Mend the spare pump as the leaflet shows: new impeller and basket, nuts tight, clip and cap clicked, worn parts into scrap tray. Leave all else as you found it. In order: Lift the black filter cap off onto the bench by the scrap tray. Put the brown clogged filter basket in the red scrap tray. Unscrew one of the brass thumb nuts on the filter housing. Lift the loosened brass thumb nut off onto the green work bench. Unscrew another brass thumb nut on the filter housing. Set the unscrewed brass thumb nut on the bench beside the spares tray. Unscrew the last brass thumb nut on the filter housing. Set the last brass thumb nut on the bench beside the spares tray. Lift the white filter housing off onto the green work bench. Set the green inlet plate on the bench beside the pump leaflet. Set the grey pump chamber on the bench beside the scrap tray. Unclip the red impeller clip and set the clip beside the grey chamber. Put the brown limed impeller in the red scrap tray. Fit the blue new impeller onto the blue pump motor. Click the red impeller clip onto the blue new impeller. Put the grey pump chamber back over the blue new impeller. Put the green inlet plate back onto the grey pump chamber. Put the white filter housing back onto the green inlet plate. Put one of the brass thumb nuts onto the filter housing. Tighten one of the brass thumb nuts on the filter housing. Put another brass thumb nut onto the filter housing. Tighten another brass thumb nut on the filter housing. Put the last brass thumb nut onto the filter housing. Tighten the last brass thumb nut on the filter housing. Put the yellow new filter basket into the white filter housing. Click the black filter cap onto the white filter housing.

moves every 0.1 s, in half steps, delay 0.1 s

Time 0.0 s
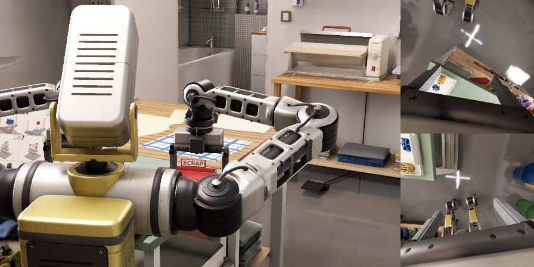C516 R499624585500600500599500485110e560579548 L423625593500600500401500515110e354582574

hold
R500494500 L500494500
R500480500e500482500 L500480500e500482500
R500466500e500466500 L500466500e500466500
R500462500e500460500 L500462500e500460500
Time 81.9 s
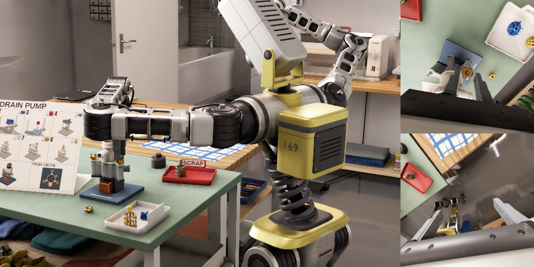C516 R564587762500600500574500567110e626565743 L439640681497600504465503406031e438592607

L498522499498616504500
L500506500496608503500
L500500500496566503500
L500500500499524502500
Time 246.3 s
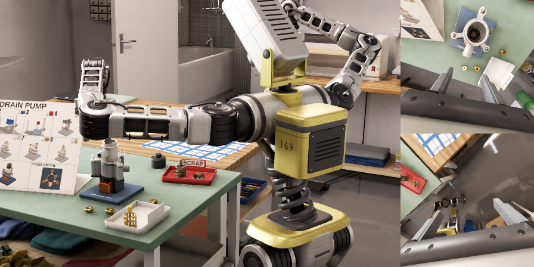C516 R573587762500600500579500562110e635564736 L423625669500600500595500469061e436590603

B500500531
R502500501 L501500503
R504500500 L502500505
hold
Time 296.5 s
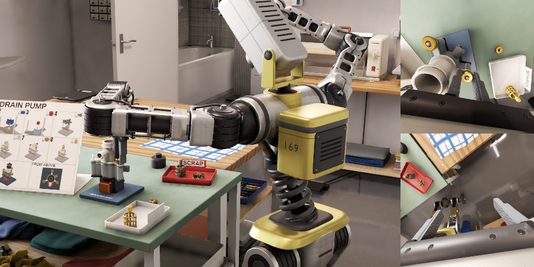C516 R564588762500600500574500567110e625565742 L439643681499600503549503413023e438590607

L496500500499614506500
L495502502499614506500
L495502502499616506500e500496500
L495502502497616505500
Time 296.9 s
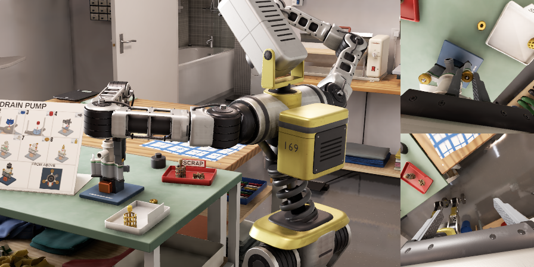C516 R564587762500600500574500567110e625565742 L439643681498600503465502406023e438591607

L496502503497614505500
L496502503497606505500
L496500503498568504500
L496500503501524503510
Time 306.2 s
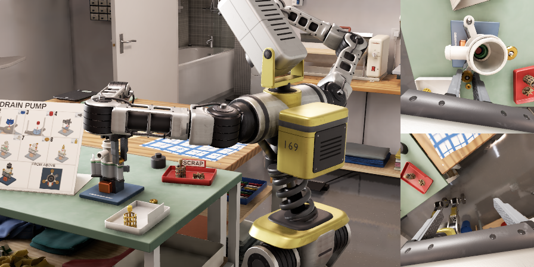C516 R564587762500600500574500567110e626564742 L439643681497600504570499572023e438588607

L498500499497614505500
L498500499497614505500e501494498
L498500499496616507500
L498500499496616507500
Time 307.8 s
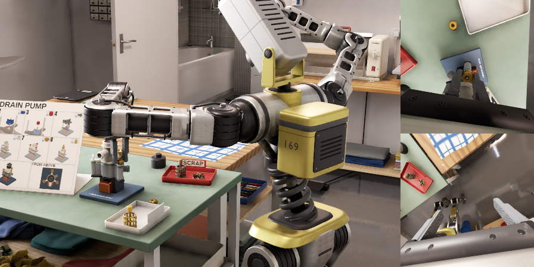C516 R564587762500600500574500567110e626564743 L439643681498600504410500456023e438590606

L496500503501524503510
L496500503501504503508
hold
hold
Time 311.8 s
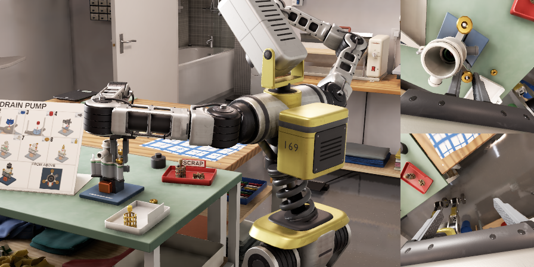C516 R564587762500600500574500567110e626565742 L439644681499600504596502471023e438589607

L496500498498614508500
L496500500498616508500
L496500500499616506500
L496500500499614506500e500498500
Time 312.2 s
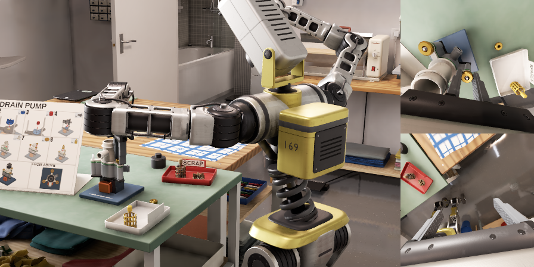C516 R564587762500600500574500567110e626565742 L439644681499600503539503408023e438589607

L496500500499614506500
L495500502499616506500
L495500502499616506500
L495500502499614506500e501494498
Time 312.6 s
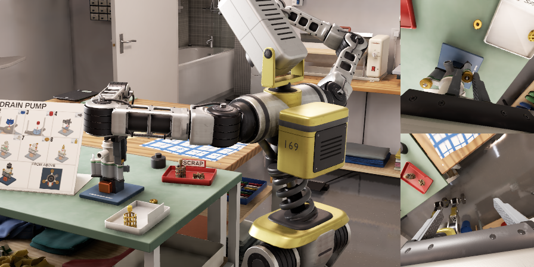C516 R564587762500600500574500567110e626564743 L439644681498600503455502411023e438590607

L495500502499614506500
L496500503497608505500
L496500503497568505500
L496500503500524504510
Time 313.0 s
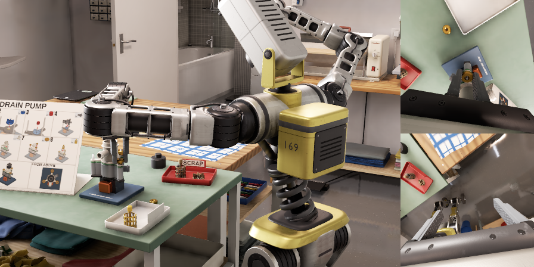C516 R564587762500600500574500567110e626565742 L439644680499600503407500464023e438589606

L496500503501504503508
L499500502499492502500
L500500500500450500500
L500496500504408497500
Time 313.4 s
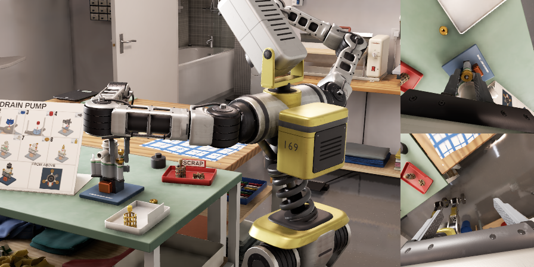C516 R564587762500600500574500567110e626565742 L438644681497600503405499467031e438590607

L500484500504390497500
L500472500502386496500e502480501
L502478501504384495500
L502492501504384495500
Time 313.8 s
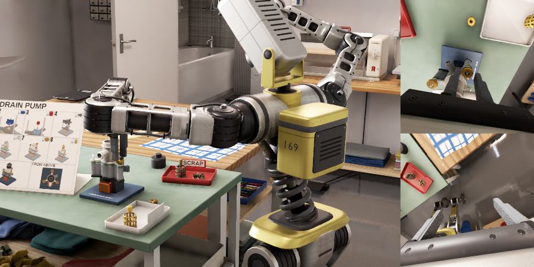C516 R564587762500600500574500567110e626565742 L438640681497600503460502408031e438588607

L501500498502384496500
L501500498502384496500
L501500498504386495500
L501500498504386495500e501492498
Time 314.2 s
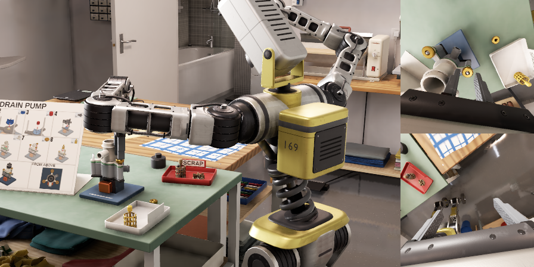C516 R564587762500600500574500567110e626565742 L439639681497600503545504411031e438587607

L499502502502384496500
L498500504502384496500
L499500502504386497500
L500502500504386497500
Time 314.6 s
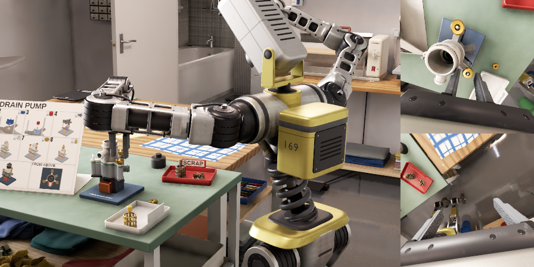C516 R564587762500600500574500567110e626565742 L438639681497600503597503477031e439586607

L500516500504384497500
L499528502504384495500e500502500
L500522500504384495500
L498508499504392497500
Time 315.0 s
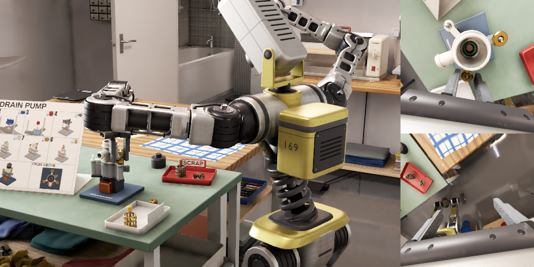C516 R564588762500600500574500567110e626565742 L438643681498600504580500560031e438587607

L500500500501434498500
hold
L500500500500496500500
hold
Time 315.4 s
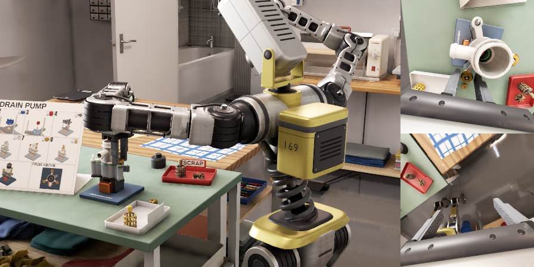C516 R564587762500600500574500567110e626565742 L438644681497600503550498587031e439587607

hold
L500500500500502500469
hold
hold
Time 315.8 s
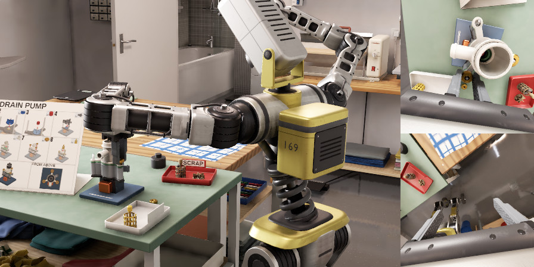C516 R564587762500600500574500567110e626565742 L438644681497600504550498587023e439587607

hold
L500500500500508500500
L500500500499548502500
L501500498496592503500
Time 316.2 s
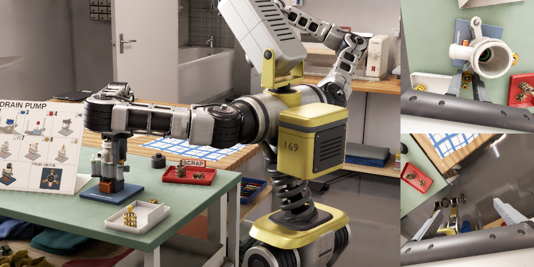C516 R564587762500600500574500567110e626565742 L438644681497600504556498583023e438587607

L501500498496612505500
L501500498496614505500e500496500
L499500497496614505500
L499500497496616507500
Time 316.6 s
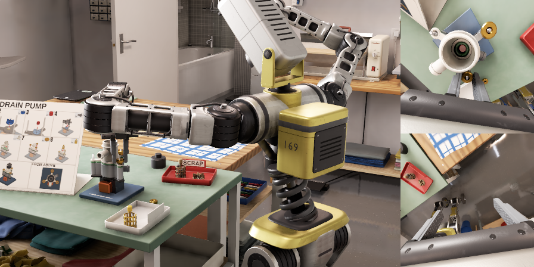C516 R564587762500600500574500567110e626565742 L439644681498600504599501515023e438588607

L499500497496616507500
L496500498496614507500
L496500498496614507500e501494498
L496500498498616508500
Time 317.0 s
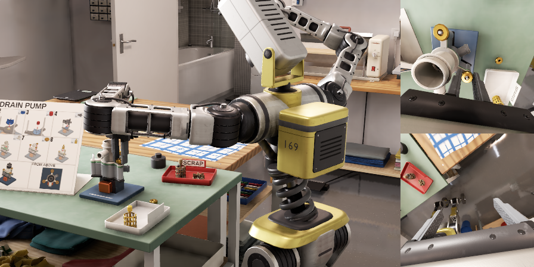C516 R564588762500600500574500567110e626564743 L439644681499600503575503434023e438589607

L496500498498616508500
L496500500499614506500
L496500500499614506500
L496500500499608506500
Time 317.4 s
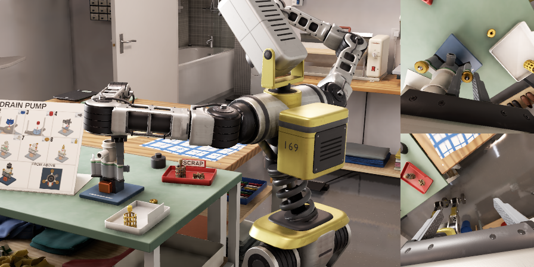C516 R564587762500600500574500567110e625565742 L439644681499600503497503400023e438589607

L495500502500568504500
L495500502501524503510
L495500502501502503508
hold
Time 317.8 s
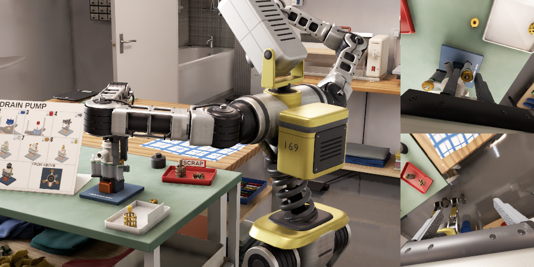C516 R564587762500600500574500567110e625565742 L439644681498600504457502410032e438589606

hold
L502498501500494500500
L500484500501456498500e501486503
L500470500502416496500e502480501
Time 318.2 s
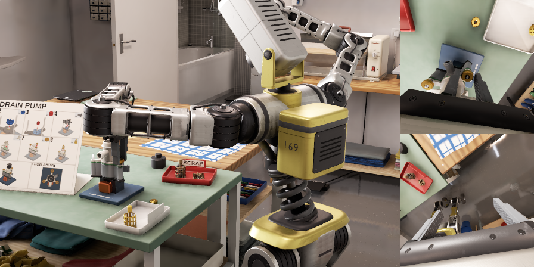C516 R564587762500600500574500567110e625565742 L439643681497600504463502407031e438589607

L501478498502400496500e502484496
L504494497502398496500e501494498
L503500499504396497500
L500500500504396497500
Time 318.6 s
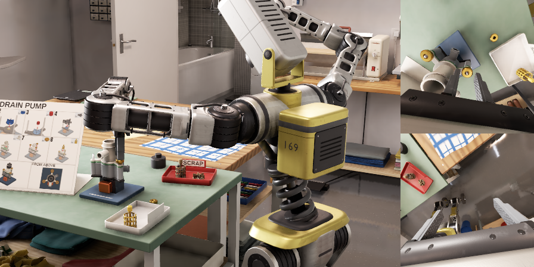C516 R564588762500600500574500567110e626565742 L439640681497600503536504407031e439586607

L500500500504396497500
L500500500502396496500
L499500502502398496500
L498502504504398497500e501492503
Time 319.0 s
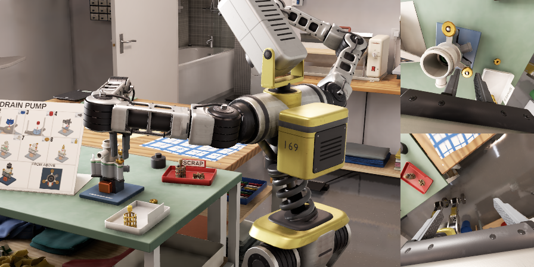C516 R564587762500600500574500567110e626565742 L439640681497600503592504460031e439586607

L497516501504396497500
L500528500504404497500
L500524500502440496500
L499508502501478498500
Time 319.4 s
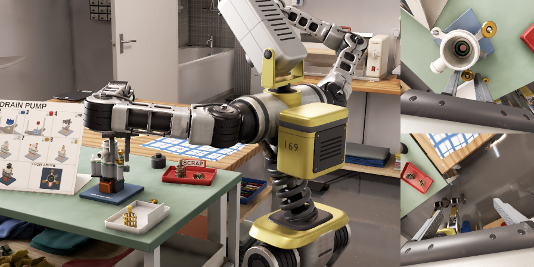C516 R564587762500600500574500567110e626565742 L439644681497600503595502530031e439587607

L500500500
hold
L500500500500502500469
hold
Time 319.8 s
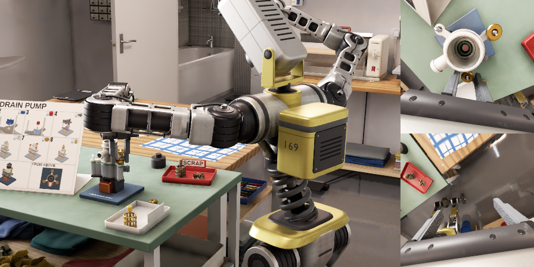C516 R564587762500600500574500567110e626565742 L439644681498600503594501534031e438587607

hold
hold
L498500499499506502500
L498500499498542504500
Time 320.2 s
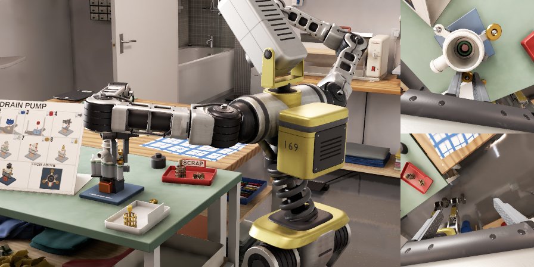C516 R564587762500600500574500567110e626565742 L439644681498600504594501533023e438587607

L498498499498582504500
L498498499497600505500
L498498499496602507500e500498500
L498498499496602507500
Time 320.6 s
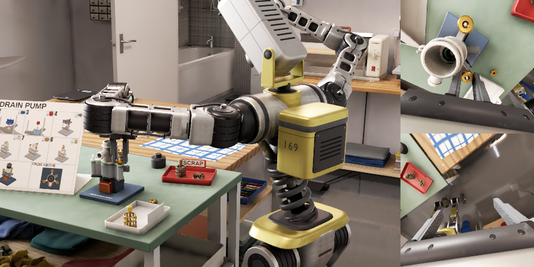C516 R564587762500600500574500567110e626565742 L439644681499600504597502474023e438588607

L496500498498602508500
L496500498499602506500
L496500500499602506500e501494498
L496500500499602506500
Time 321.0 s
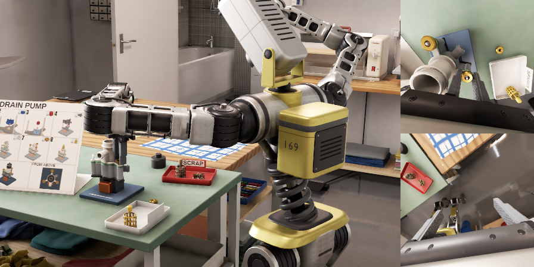C516 R564588762500600500574500567110e626564743 L439644681499600503551504414023e438589607

L496500500498602508500
L496500500499602506500
L496500500499602506500
L496500500499594506500
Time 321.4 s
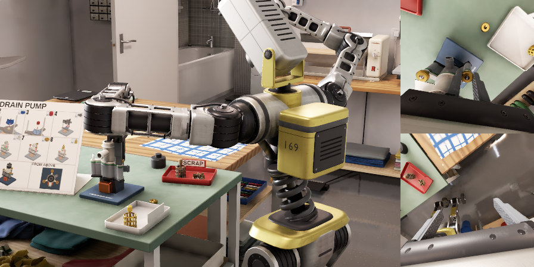C516 R564587762500600500574500567110e626565742 L439644681498600503477503403023e438588607

L497500501498586504500
L497500501498582504500e500498500
L497500501498582504500
L497500501497582505500
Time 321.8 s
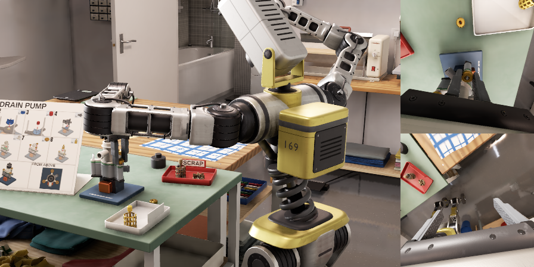C516 R564587762500600500574500567110e626564742 L439644681498600503423501436023e438589607

L497500501497578505500
L497500501498552504500
hold
hold
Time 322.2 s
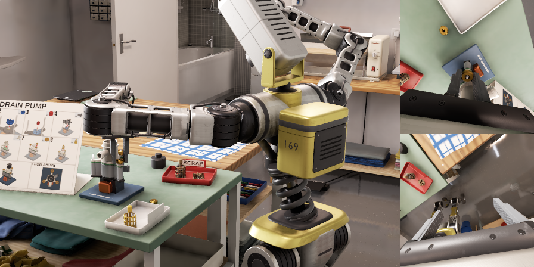C516 R564588762500600500574500567110e626564743 L439644681498600504404499473024e438589607

hold
L498500499499504502510
L498500499499504502507
hold
hold
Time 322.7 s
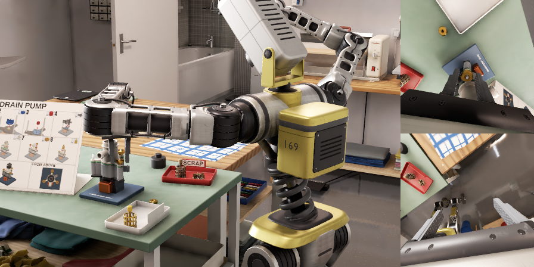C516 R564587762500600500574500567110e626564743 L438644681497600503403498475032e438589607

hold
hold
L500472500
L500442500
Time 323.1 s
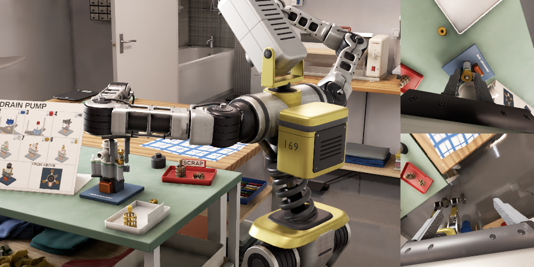C516 R564587762500600500574500567110e626564743 L438644681497600503403498475031e438589607

L502422501e504464500
L504418500501492498513
L516430495501456498500
L531454486500418496500
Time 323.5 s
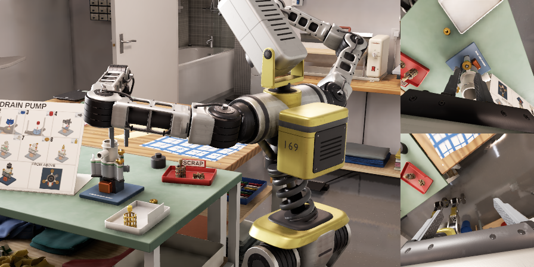C516 R564588762500600500574500567110e626565742 L439629681497600504404498473040e439583607

L547494481500400496500
L554530477499396497500e501498485
L555554478498396499500
L553562479500396500500
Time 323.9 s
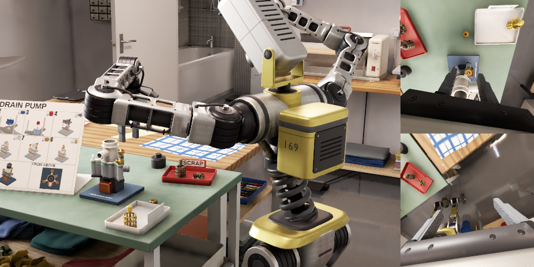C516 R564587762500600500574500567110e626565742 L448626677497600502443500418044e440580605

L550568480501396498500
L545570480502396496500
L534574485501396498500e497518501
L525578490501396498500e497522505
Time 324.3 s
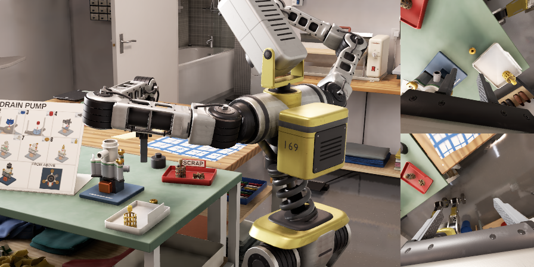C516 R564587762500600500574500567110e626565742 L459641673498600500517500402044e439585604

L519576494501396498500e496526503
L516570495503396499500e497526501
L512556495503396499500e498524499
L509540495503404499500e499518502
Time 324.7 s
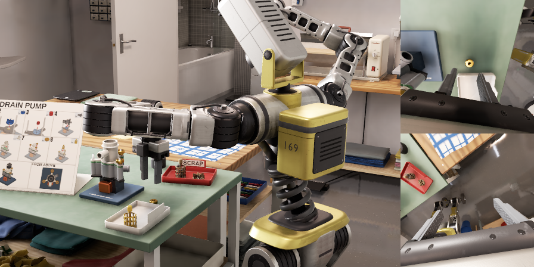C516 R564588762500600500574500567110e625565742 L464657671499600499582500443044e438590605

L505522498501440498500
L502508501500478500500
hold
hold
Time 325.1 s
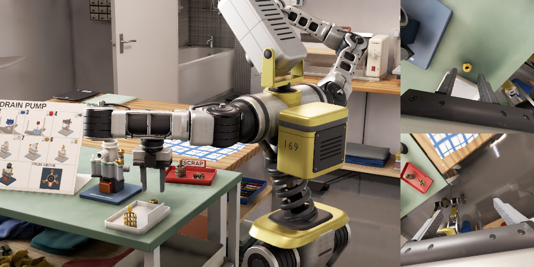C516 R564587762500600500574500567110e626564743 L465663670500600500599500486044e438592605

L500524500
L499546502
L499550502
L499538502
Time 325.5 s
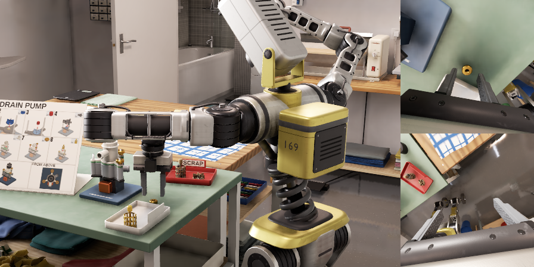C516 R564587762500600500574500567110e626565742 L465668670500600500599500486044e438595606

L500522500
hold
hold
hold
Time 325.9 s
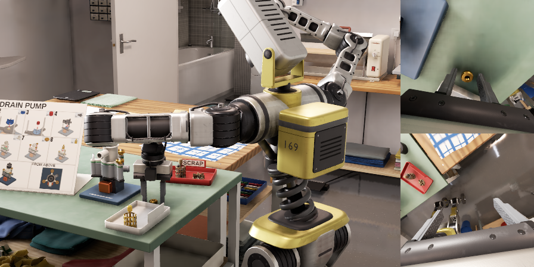C516 R564587762500600500574500567110e626564742 L465673671500600500599500486044e438597607

L498500499500500500460
L498500499500500500460
L500500500500500500474
hold
